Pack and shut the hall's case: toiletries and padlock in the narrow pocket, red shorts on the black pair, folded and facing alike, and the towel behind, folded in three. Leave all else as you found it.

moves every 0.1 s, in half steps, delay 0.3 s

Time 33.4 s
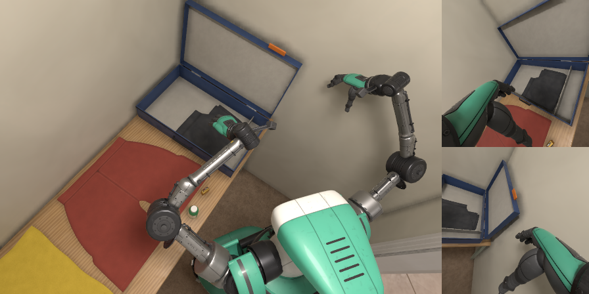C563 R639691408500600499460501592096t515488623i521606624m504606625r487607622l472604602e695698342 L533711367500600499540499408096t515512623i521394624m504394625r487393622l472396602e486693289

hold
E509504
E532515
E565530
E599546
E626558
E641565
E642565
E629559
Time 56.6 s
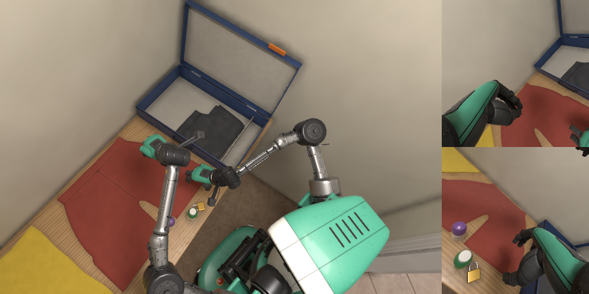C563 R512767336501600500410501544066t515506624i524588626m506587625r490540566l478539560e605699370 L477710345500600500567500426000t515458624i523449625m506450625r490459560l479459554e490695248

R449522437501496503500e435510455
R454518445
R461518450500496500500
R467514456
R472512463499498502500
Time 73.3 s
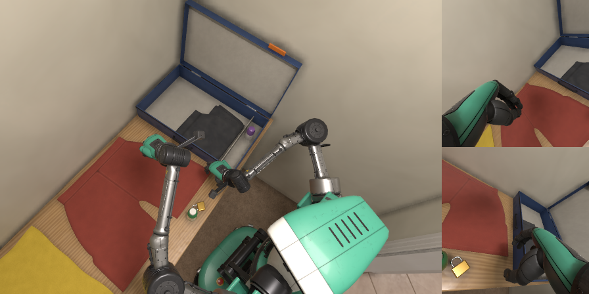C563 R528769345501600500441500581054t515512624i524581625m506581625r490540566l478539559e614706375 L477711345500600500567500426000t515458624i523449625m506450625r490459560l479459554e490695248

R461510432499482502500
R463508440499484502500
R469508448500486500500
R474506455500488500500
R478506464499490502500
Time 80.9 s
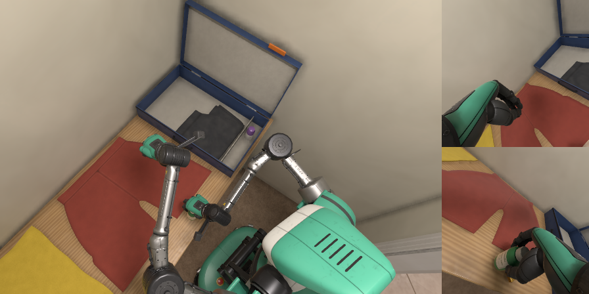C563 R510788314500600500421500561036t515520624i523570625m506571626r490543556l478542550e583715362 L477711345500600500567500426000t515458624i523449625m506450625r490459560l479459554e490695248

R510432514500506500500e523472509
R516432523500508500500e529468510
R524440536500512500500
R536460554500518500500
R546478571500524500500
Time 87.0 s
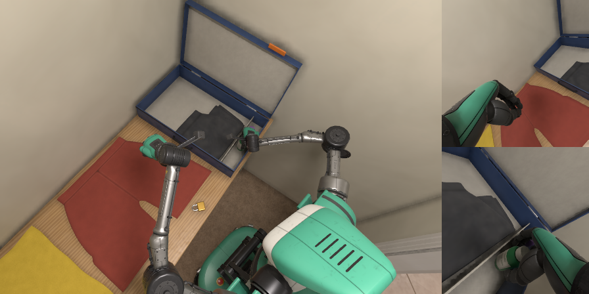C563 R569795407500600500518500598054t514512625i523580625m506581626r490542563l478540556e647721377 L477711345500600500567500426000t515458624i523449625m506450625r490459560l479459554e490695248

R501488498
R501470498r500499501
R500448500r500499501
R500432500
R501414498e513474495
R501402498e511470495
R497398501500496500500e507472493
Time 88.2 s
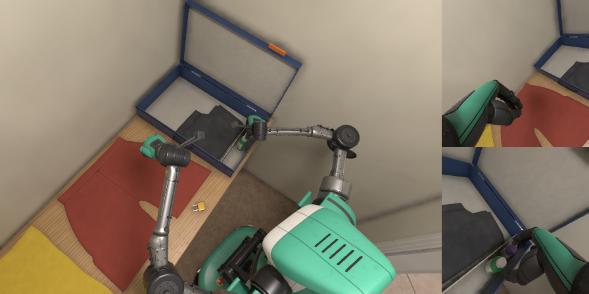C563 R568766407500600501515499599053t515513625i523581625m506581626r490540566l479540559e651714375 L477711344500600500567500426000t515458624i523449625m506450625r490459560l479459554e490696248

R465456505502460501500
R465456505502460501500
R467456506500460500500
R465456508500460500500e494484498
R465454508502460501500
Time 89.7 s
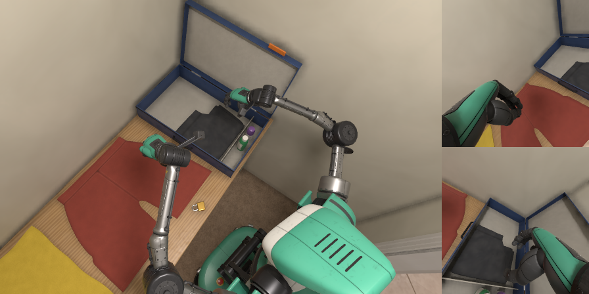C563 R545732411500600500430500571053t515513625i523581625m506581626r490540566l479540559e642706375 L477711345500600500567500426000t515458624i523449625m506450625r490459560l479459554e490696248

hold
hold
Le503488495
Le511470488
R500498500 Le517458483
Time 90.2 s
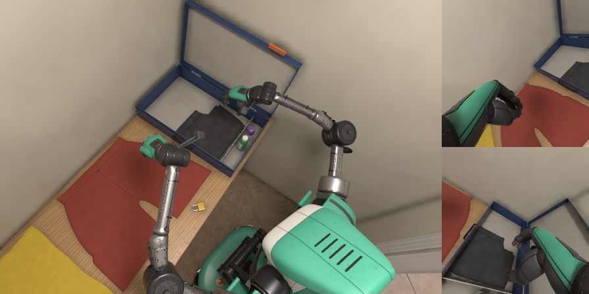C563 R544731412500600500426500567053t515513625i523581625m506581626r490540566l479540559e641706375 L477711345500600500567500426000t515458624i523449625m506450625r490459560l479459554e490696248

Le519460484
Le522458486
Le526456487
Le530456489
L498498499e530458492
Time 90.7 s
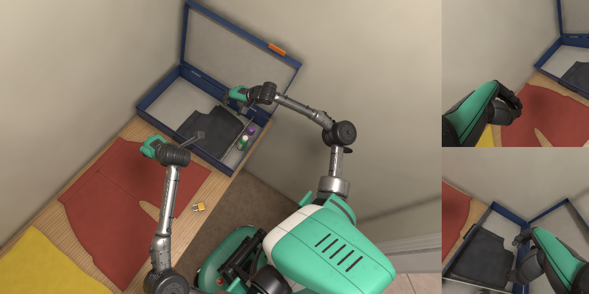C563 R544731412500600500426500567053t515513625i523581625m506581626r490540566l479540559e641706375 L477711345500600500567500426000t515458624i523449625m506450625r490459560l479459554e493689245

Le521472495
hold
hold
hold
hold
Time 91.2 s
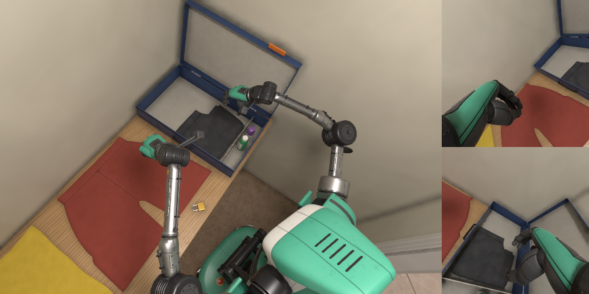C563 R544730412500600500426500567053t515513625i523581625m506581626r490540566l479540559e641706375 L477710345500600500567500426000t515458624i523449625m506450625r490459560l479459554e499678243

L511514498500504500500t500497499m500501499
L522530496500506500500t500505501i501494501m501493501r500500502l500500501
L530546492500510500500t500520501i503479502m501478502r500501504l501502503
L536554491500512500500t500529501i502471501m500474501r500501505
L544568489500516500500t500527500i500480500m500475500r500501504l500500502e487510477
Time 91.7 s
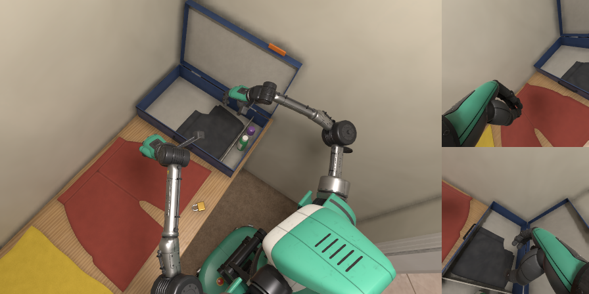C563 R543731412500600500426500567053t515513625i523581625m506581626r490540566l479540559e641706375 L477712345500600500567500425000t515458624i523449625m506450625r490459560l479459554e499679242

L551578489500516500500t500516499i498485498r500500502l500500502e488510479
L554582489500518500500i498493499m500492499r500500501e486514485
L555584487500518500500l500500502e486516488
L555586487498520499500l500500501e487516494
L555586487498520499500e488516499
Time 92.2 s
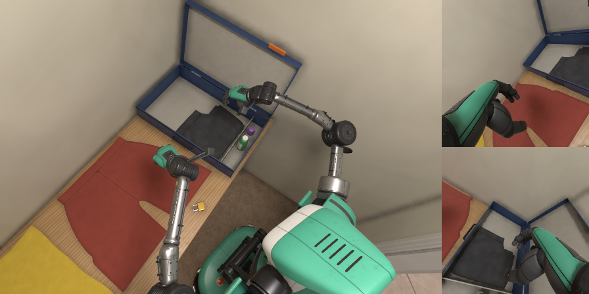C563 R543731412500600500426500567053t515513625i523581625m506581626r490540566l479540559e641706375 L487727342500600500558500418052t515488625i525421626m506419626r490460566l479461558e496681237

L557584488501520498500e489516502
L555586487501518498500
L552586485500518500500
L550586481500516500500
L543588473498514499500e489520509
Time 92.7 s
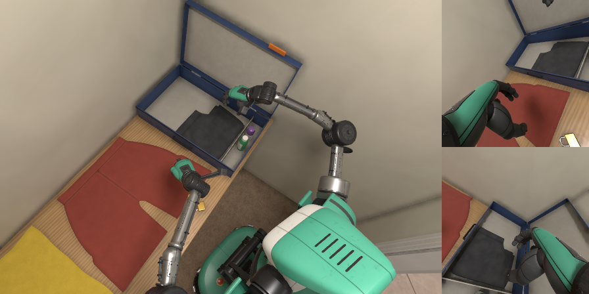C563 R543731412500600500426500567053t515513625i523581625m506581626r490540566l479540559e641706375 L502749340500600500543500410058t515490624i523417626m506416625r490460566l479461559e493685236

L535588466498512499500e488522506
L531590463500512500500e485528504
L529590462501510498500
L525584467501508498500
L520576475500506500500e473566503
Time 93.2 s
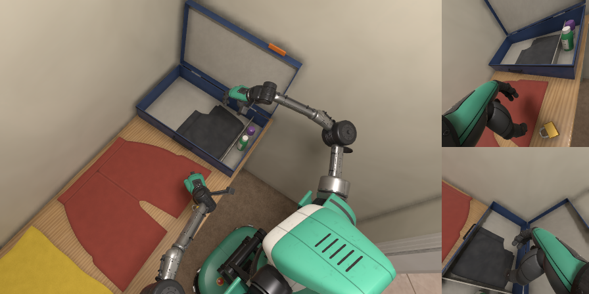C563 R543731412500600500426500567053t515513625i523581625m506581626r490540566l479540559e641706375 L514772334500600500530500405058t515490624i523417626m506416625r490460566l479461559e490690238

L512568482
L507560490500502500500
L503548495
L501536498
L498520499
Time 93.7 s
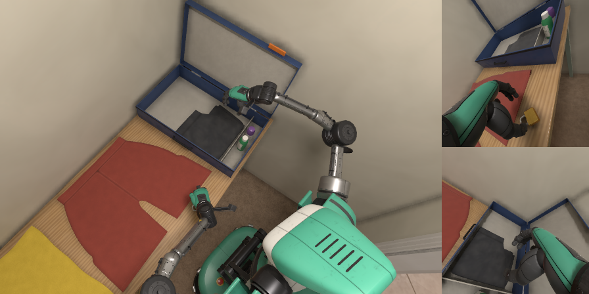C563 R543730412500600500426500567053t515513625i523581625m506581626r490540566l479540559e641706375 L519792326500600500524500403058t515490624i523417626m506416625r490460566l479461559e484704239

hold
hold
hold
hold
L502506501
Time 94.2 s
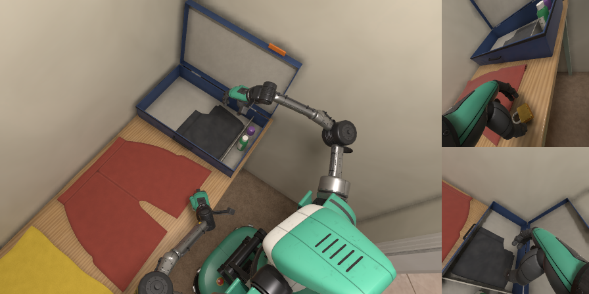C563 R543731412500600500426500567053t515513625i523581625m506581626r490540566l479540559e641706375 L520801326500600500523500403058t515490624i523417626m506416625r490460566l479461559e483710241

L502514501
L500522500
L500524500
L503524499e499512509
L503524499
L500520500
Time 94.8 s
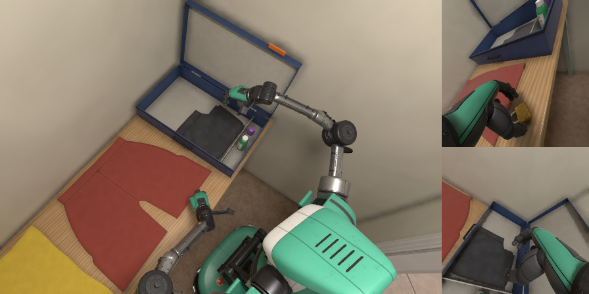C563 R544731412500600500426500567053t515513625i523581625m506581626r490540566l479540559e641706375 L520804326500600500524500403058t515490624i523417626m506416625r490460566l479461559e482712242

L499514502
L500508500
hold
hold
L500500500
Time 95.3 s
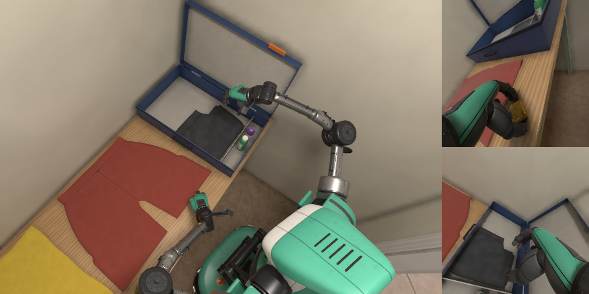C563 R543731412500600500426500567053t515513625i523581625m506581626r490540566l479540559e641706375 L520809326500600500524500403058t515490624i523417626m506416625r490460566l479461559e482716244

L500502500e496510492
L498504499e495518489
L499504497e495518489
Le497512493
hold
hold
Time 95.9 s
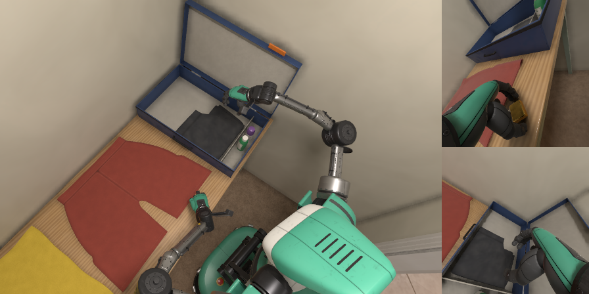C563 R544731412500600500426500567053t515513625i523581625m506581626r490540566l479540559e641706375 L520810326500600500524500403058t515490624i523417626m506416625r490460566l479461559e482718243

hold
Lt500496500i500502500m500503500
Lt500494500i500505500m500505500
Lm500505500
Lt500496500i500505500m500505500
Lt500496500i500505500m500505500
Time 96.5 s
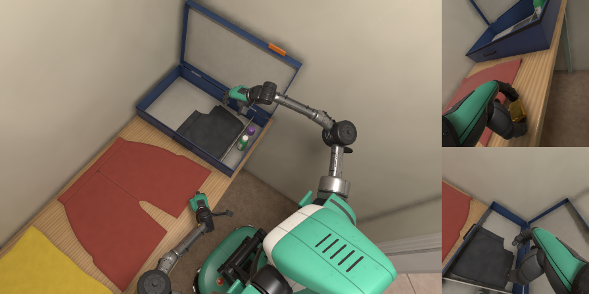C563 R544731412500600500426500567053t515513625i523581625m506581626r490540566l479540559e641706375 L520810326500600500524500403058t515489624i523417626m506417625r490460566l479461559e481719242

Li500505500m500505500
Lt500496500i500505500m500505500
Lt500496500i500506500m500505500
Lt500496500i500506500m500505500
Lt500499500i500501500m500501500
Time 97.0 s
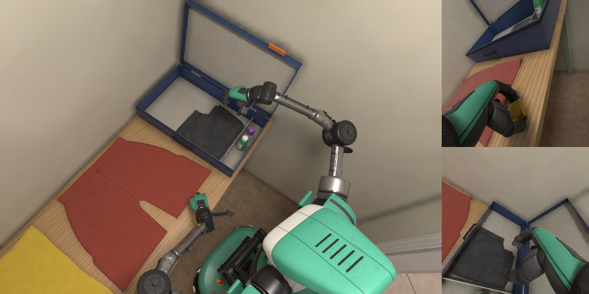C563 R544731412500600500426500567053t515513625i523581625m506581626r490540566l479540559e641706375 L520810326500600500524500403042t515482624i523425626m506425625r490460566l479461559e481719242

Lt500494499i500502499m500502499r500500499l500500499
Lt501489498i500504498m500503498r500500497l500500497
Lt501488498i499505499m500505498l501500497
Lt501488498i499506499m500506499r500500497
Lm500506499r500500497l501499498
Ll501499498
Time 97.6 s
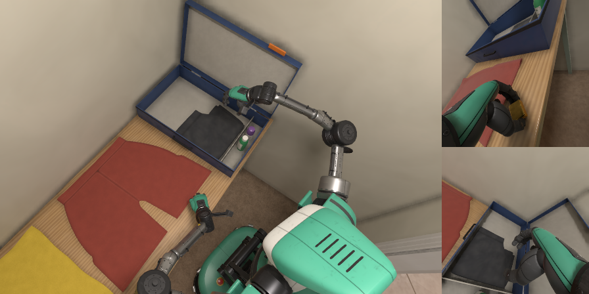C563 R544731412500600500426500567053t515513625i523581625m506581626r490540566l479540559e641706375 L520810326500600500524500403037t515480624i524428625m506428625r490460565l478461558e481719242

Lr500500497l500500498
L500498500r500500497l500500498
L500492500
L500484500r500499498l500499498
L500480500
L500478500
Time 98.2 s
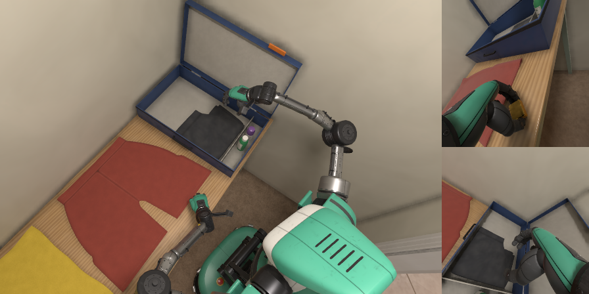C563 R543731412500600500426500567053t515513625i523581625m506581626r490540566l479540559e641706375 L520810326500600500524500403036t515479624i523429625m507429625r490460560l479460554e481719242

L500478500r500499498l500499499
L500478500
L500478500
L501480498r499498499
hold
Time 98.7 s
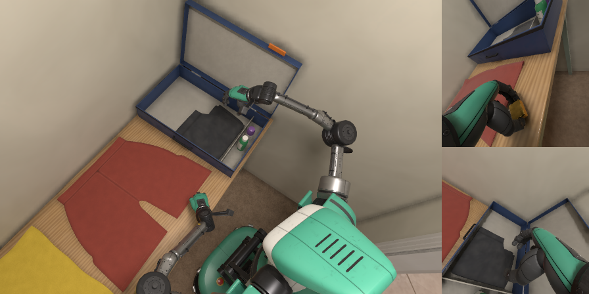C563 R543731412500600500426500567053t515513625i523581625m506581626r490540566l479540559e641706375 L520806326500600500524500403036t515479624i523429625m507429625r490459557l479459552e481717241

L500494500
hold
L500498500
L500498500
L502488501500502500500
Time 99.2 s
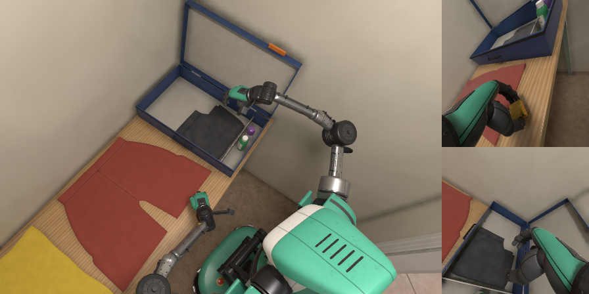C563 R544731412500600500426500567053t515513625i523581625m506581626r490540566l479540559e641706375 L520802326500600500524500403036t515479624i523429625m507429625r490457556l478458551e481715240

L502474504e504478501
L505462506500502500500e506472502
L506456509500504500500e507468500
L508450510
L508438513500504500500
L514440515500506500500
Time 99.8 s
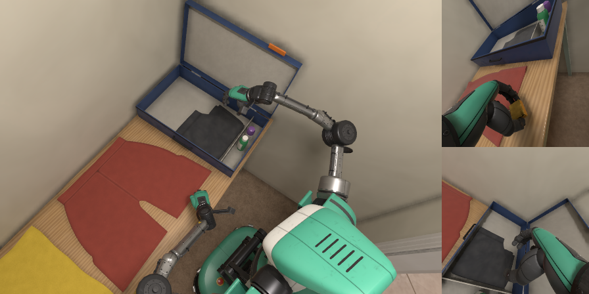C563 R543730412500600500426500567053t515513625i523581625m506581626r490540566l479540559e641706375 L520798327500600500522500403036t515479624i523429625m507429625r490457556l478458551e482711240

L516440523500510500500
L523456538500514500500e516470526
L532474549500520500500e520480545
L541486557500524500500e520490555
L542490563500526500500e521500561
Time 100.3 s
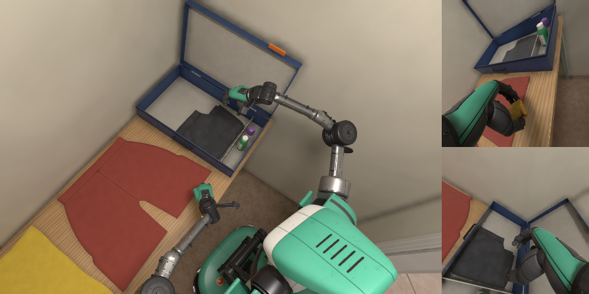C563 R544731412500600500426500567053t515513625i523581625m506581626r490540566l479540559e642705375 L523784331500600500517500401036t515479624i523429625m507429625r490457556l478458551e484703240

L543494564500526500500e523504562
L545494562502526501500e526506561
L543496561503526499500e525510556
L542494563503526499500
L542496563500526500500
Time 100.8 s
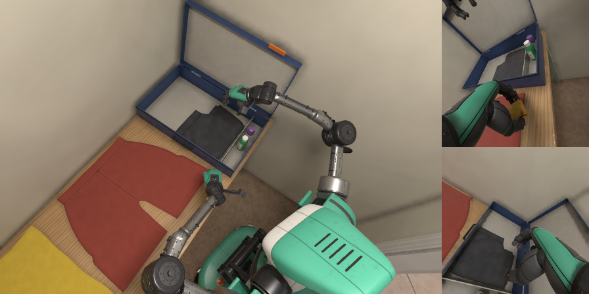C563 R543731412500600500426500567053t515513625i523581625m506581626r490540566l479540559e641706375 L532780345500600499496499400036t515479624i523429625m507429625r490457556l478458551e490700254

L543494564500526500500
L542496563503526499500
L542496563503524499500
L542496563502524501500e540536554
L543498561502526501500
